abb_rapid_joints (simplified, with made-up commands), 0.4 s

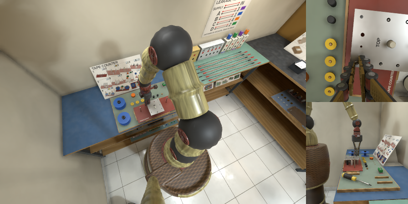R joints 1 6 40 108 -1 26 -93, 463 -10 900, 0 -1 -100, -100 -4 0, 8. Torso joints 254. Camera 35 161 1728, 43 -23 -87, -47 -88 0
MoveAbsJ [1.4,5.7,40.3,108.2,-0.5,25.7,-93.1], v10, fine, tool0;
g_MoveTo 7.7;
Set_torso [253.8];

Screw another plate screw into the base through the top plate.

MoveAbsJ [1.6,6.0,40.3,107.5,-0.8,25.9,-37.6], v20, fine, tool0;
g_MoveTo 5.3;
